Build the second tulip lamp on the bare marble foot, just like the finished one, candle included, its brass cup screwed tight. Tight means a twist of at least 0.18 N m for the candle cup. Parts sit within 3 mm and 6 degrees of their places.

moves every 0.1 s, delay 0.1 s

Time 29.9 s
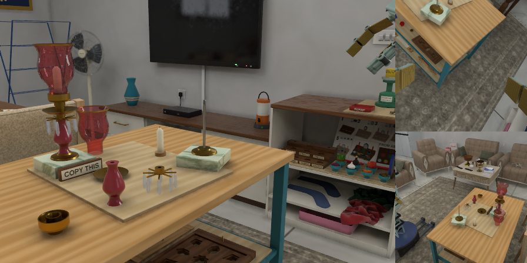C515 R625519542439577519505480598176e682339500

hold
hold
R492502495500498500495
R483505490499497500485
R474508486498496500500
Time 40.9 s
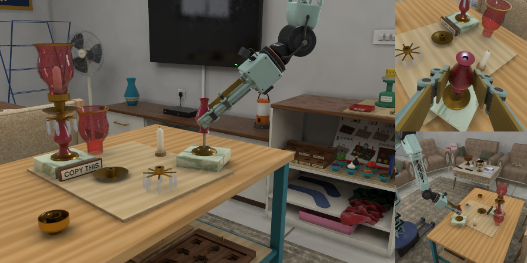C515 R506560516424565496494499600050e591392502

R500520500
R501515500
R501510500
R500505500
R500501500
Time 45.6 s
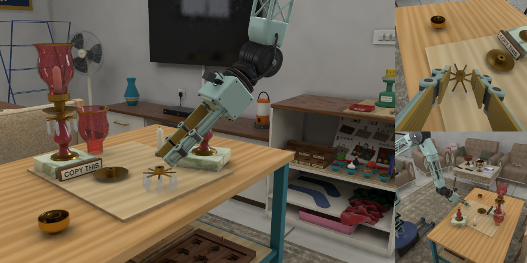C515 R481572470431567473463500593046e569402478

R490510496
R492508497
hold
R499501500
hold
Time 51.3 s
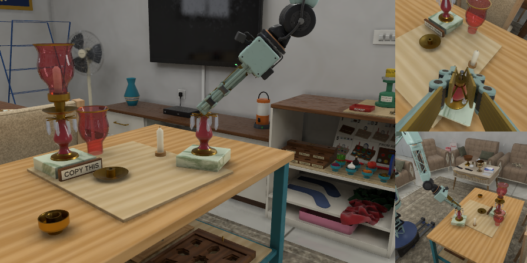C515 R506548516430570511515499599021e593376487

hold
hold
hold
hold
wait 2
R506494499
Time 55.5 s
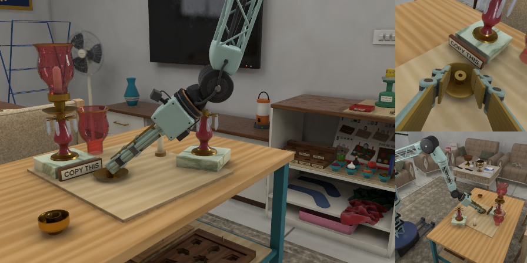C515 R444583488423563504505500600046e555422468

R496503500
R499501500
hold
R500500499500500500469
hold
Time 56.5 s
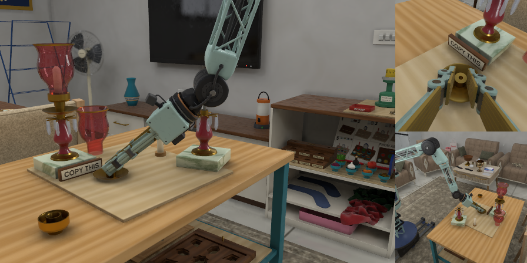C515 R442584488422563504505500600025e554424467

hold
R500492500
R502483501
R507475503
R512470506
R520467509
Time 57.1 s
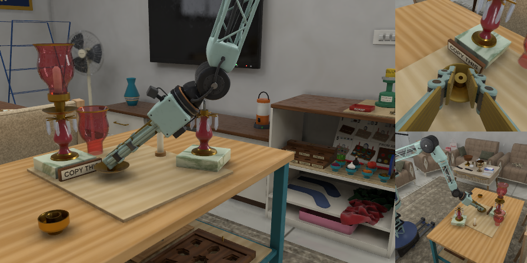C515 R443578489422563504505499600025e556418467

R526464511
R530464514499499500500
R533465515
R535466515
R536467516
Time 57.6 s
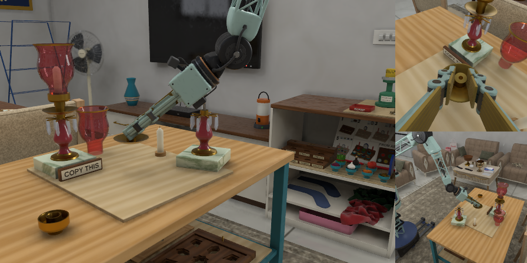C515 R458559495422562504505500600025e568398472

R536469517
R536471517
R538472517
R539473518
R540476519
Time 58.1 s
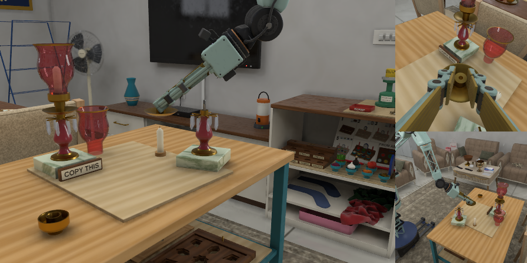C515 R481541504422562504505499600025e587377479

R539479518
R536483516
R533486515
R528492513
R522498510
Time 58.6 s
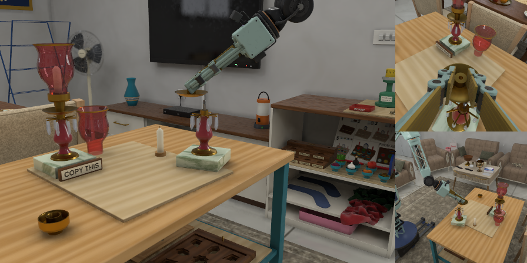C515 R501531513422563504505500600025e601367486

R515505507
R509509505
R504506503
hold
hold
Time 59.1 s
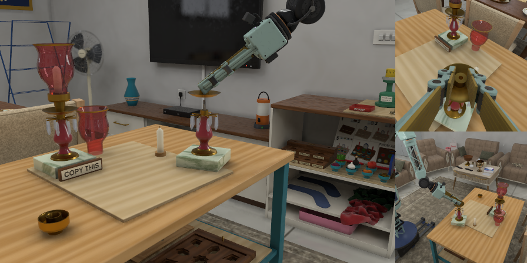C515 R507533516422563503504500600025e603368489

hold
hold
R501503500
R501507500
R500508500
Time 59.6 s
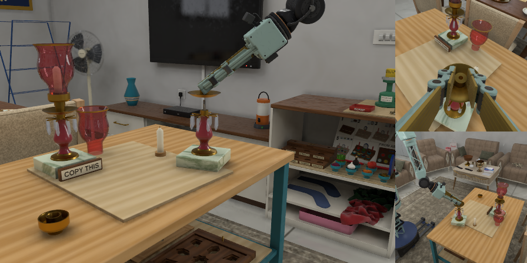C515 R507534516422563503504500600025e602369490

R500507500
R500507500
R500509500
R500511500
R500512500
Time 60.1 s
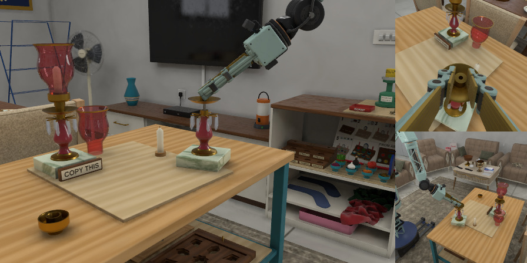C515 R507539516422563503504500600025e599373492

R500511500
R501509500
hold
R500501500
R500500499500500499500
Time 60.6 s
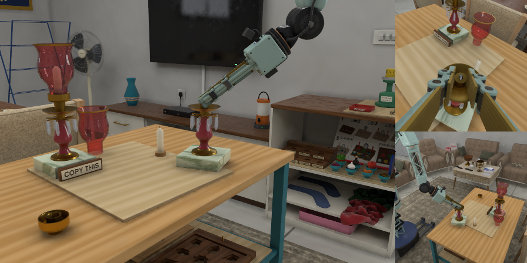C515 R507543516422562503504500600025e597377493

hold
R500501500500500500523
hold
hold
hold
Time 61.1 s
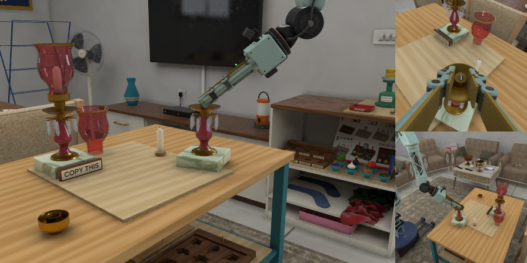C515 R507543516422563503504500600033e597376493

hold
hold
hold
hold
R507494500
R514488499
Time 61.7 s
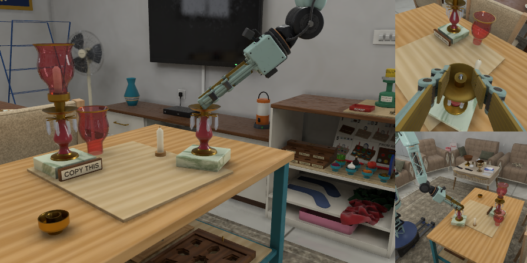C515 R508543516422563503504500600048e598375493

R518484497
R515487494500499499500
R506490488501497499500
R497494481502495499503
R488500476504492498500
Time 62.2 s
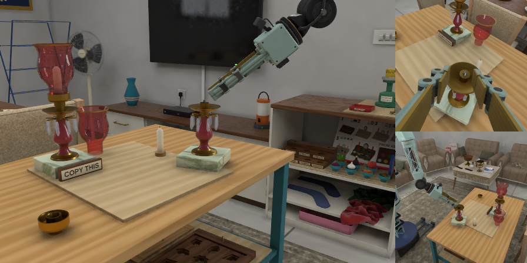C515 R513536510423564502501498600049e603369489

R483503473505488497506
R480505474506486496500
R479507475507484496505
R478507475507483496500
R478507475507483496503
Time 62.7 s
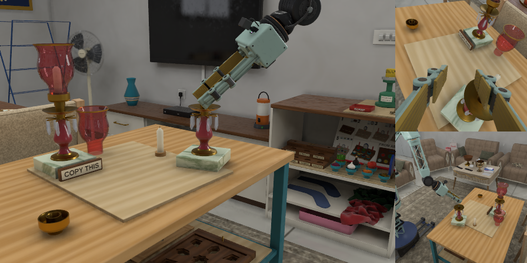C515 R503539498428569492477487596060e597369483

R478508476507483496500
R478508476508483497505
R478509476508484497500
R478508475507484496504
R477508476507484496500
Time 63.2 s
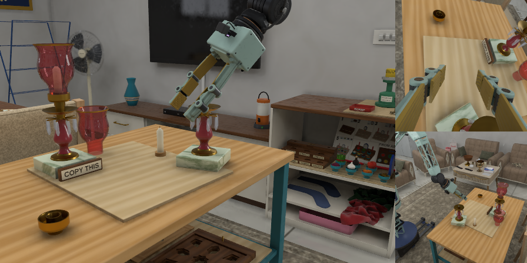C515 R491543484438576480446477581071e589373476

R477508476508484496504
R478508475508483497500
R478508476508483497505
R477508477507484497500
R477508476507484496504
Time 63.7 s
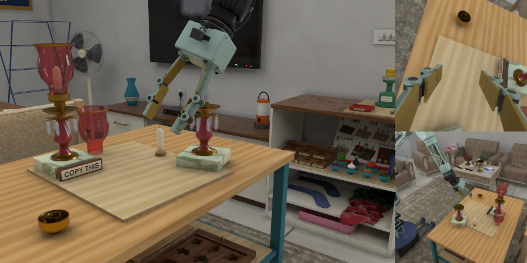C515 R477548470453584473420472553081e578380466

R477509476508484496500
R478508475508484497500
R478508476508484497500
R477508476508484497500
R477508475508484497500
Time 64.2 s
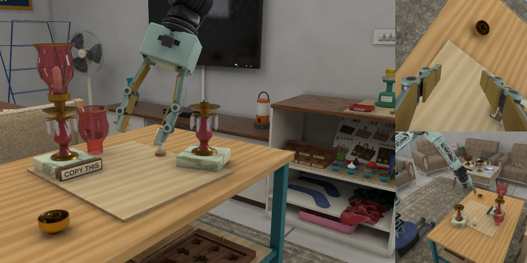C515 R464553457469591474406474520085e567389455

R477508476508484498500
R477509476508484498500
R477509476508484497500
R477509476508484497500
R477509476508484497500
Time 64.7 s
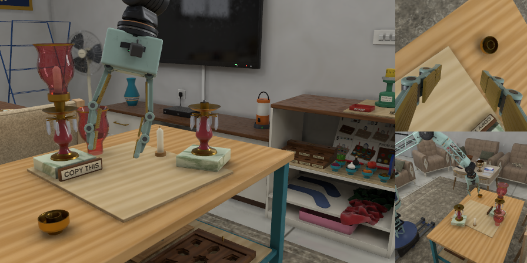C515 R452557445482596479403479489085e558400445

R478509475508484498500
R478509476508484498500
R477509476508484498500
R477511476508484498500
R478513476508485498500
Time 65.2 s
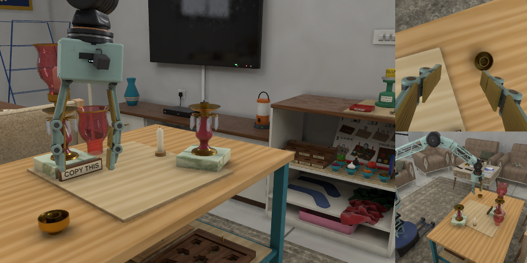C515 R440562432494599489411490456085e548417431

R477514476507486498500
R478517477506489498500
R480519479505492499500
R485520484502495501500
R491519491501498501500
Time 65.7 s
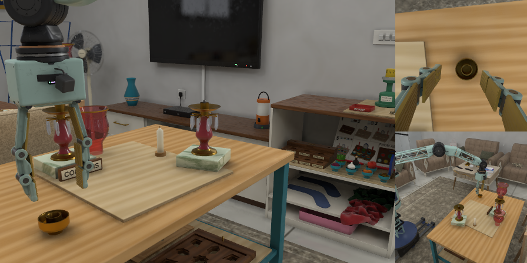C515 R428571419501600500423501437085e538447417

R496511497
hold
hold
hold
R499510500
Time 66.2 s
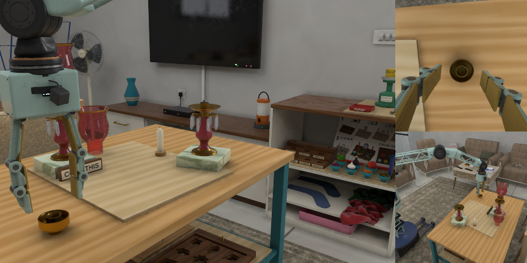C515 R427574418500600500423501437085e538450416

R499518500
R499522500500499501500
R500519500
R500515500
R499512500
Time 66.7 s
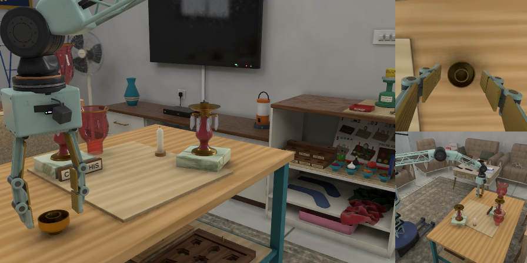C515 R427583418500600500423500436085e537455416

R500505500
hold
hold
R500500500500500500463
hold
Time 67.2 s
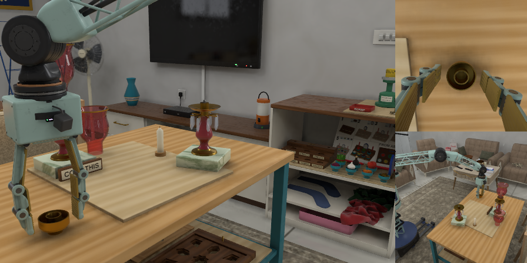C515 R427585418499600500423500436085e537457416

hold
hold
hold
hold
hold
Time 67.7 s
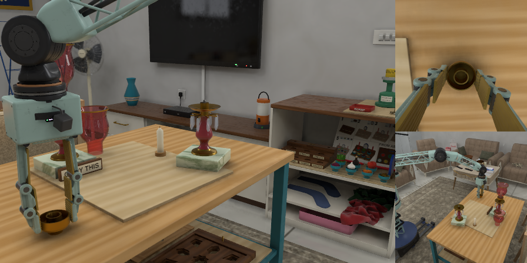C515 R427585418500600500423500436059e537457416

hold
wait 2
R500491500
R502483502
R507475509500498500500
R513474516499494500500
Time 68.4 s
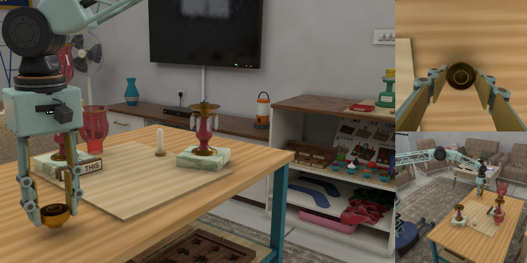C515 R428580420499600501424500435058e538449417

R518474523499489499500
R522475528500486499500
R523479530500484498500
R524480530500482498500
R523482531500482498500
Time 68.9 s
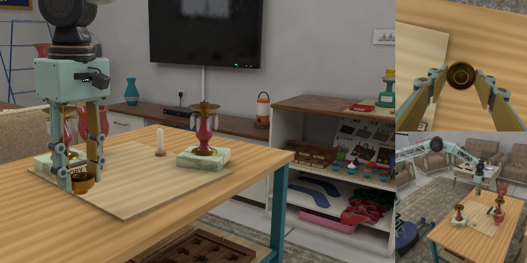C515 R440567435498600499445498416058e544425427

R523484530501482498500
R524484531501482498500
R524484530501482499500
R523483531500482499500
R523484530500482498500
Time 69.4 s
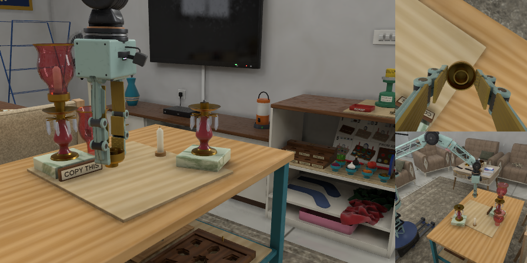C515 R453559451498600499478499403058e552409437

R524484530500482498500
R524484530501482499500
R524484531501482499500
R524484531500482498500
R523484531500482498500
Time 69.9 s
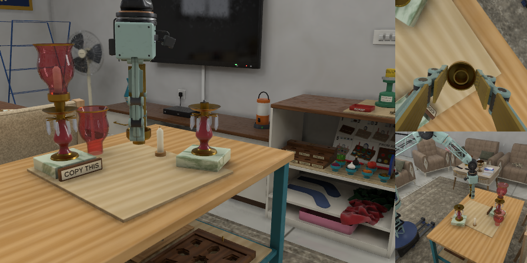C515 R466550468498600499513499401058e561396447

R523484530501482499500
R524484530501482499500
R524484530501482499500
R523484531500482498500
R524484530500483498500
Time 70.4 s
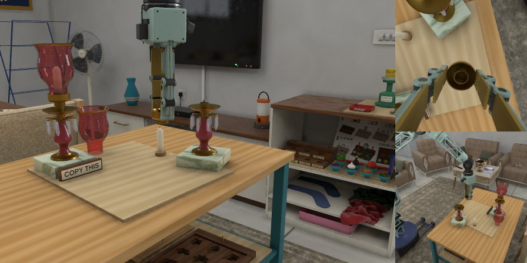C515 R480542484499600499547500412058e570386456

R523484531500483499500
R524485530501482499500
R524486530501482499500
R523485530501483499500
R523486530500484499500
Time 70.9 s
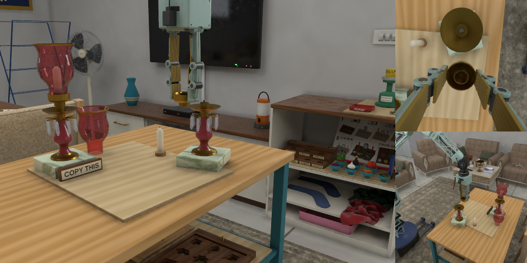C515 R493534501499600499574500433058e580377465

R523489529500486499500
R521493526500490499500
R518497522501495499500
R512503516501498499500
R508506510501499499500
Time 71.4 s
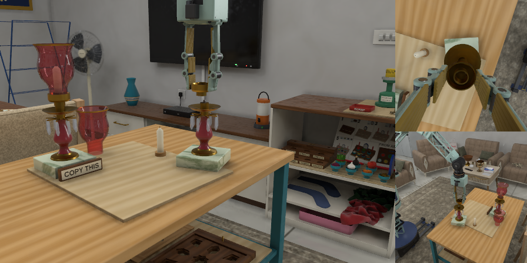C515 R503531514499600499584500446058e586374472

R503505505
R501501501
hold
hold
R500503500
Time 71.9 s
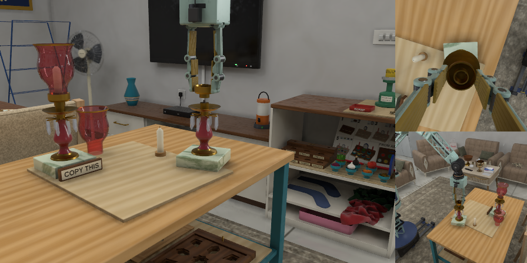C515 R504533516500600500584500446058e586374473

R500507500
R500508500
R500506500
R500503500500500500500
hold
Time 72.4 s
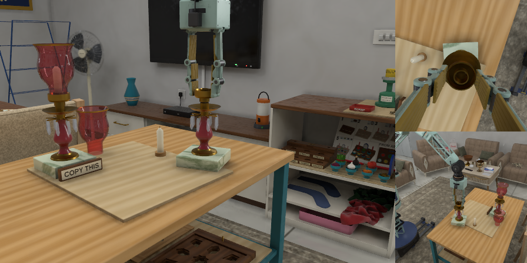C515 R504536516500600499584500446058e585376474

hold
R500501500500517500500
R500501500500534500500
R500501500500540500500
R500501500500540500500
R500502500500540500500
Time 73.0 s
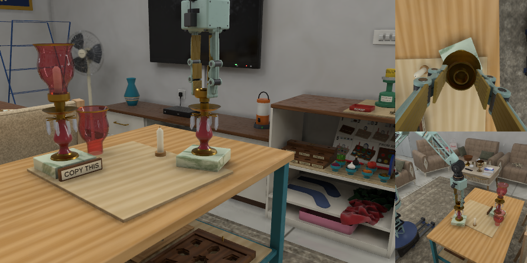C515 R504536516500600500555500417058e585376474

R500502500500540500500
R500502500500540500500
R500502500500539500500
R500502500500539500500
R500502500500538500500
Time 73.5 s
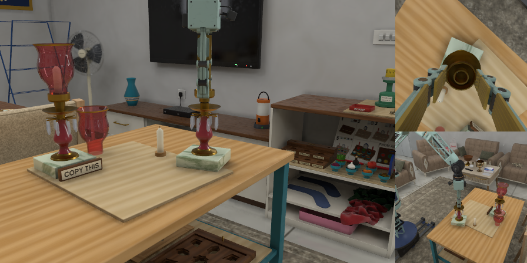C515 R504536516500600500473500404058e585376474

R500502500500538501500
R500502500500538501500
R499502500500538500500
R499502500499538500500
R500502500499538501500
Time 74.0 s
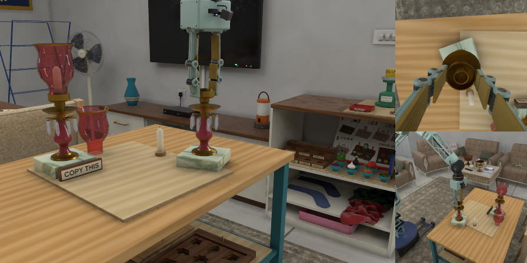C515 R504536516500600501415500447058e585376473

R499502500500538501500
R499502500500538500500
R499502500500538501500
R500502500500538501500
R499502500500538501500
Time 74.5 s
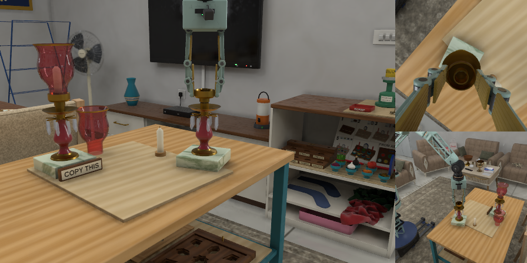C515 R505536516500600501401500512058e585376473

R500502500500539501500
R499502500500539501500
R499502500500538501500
R500502500500538501500
R500502500500539501500
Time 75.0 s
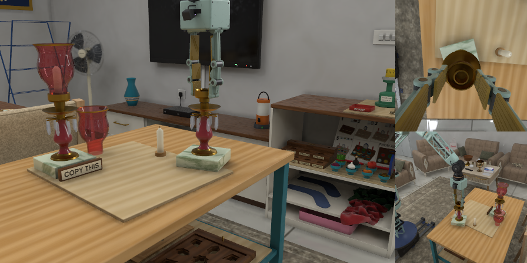C515 R505536516501600501441500581058e585376473

R499502500500539501500
R499502500500539501500
R499502500500540500500
R500502500500539500500
R500502500501526500500
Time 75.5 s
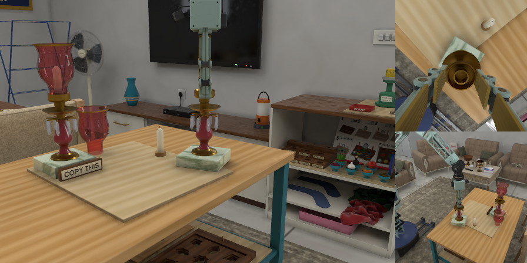C515 R505536516501600500507500600058e585376473

hold
hold
R500501500501500500500
hold
R500499500500500500500
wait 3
R500499500500500500510
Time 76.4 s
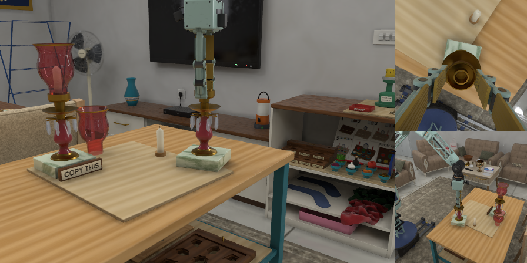C515 R505536516501600500530500595058e585376473

R500500500
hold
hold
hold
R500501500500489500500
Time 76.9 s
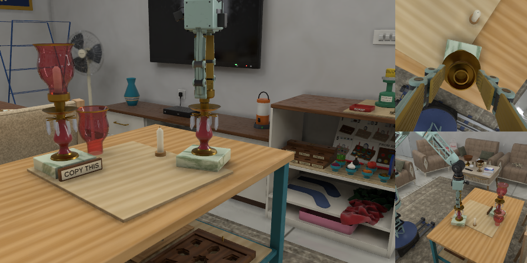C515 R505536516501600500530500595069e585376473

R500502500500472500500
R500502500500463500500
R500501501500461500500
R500500501500461500500
R500500500500461500500
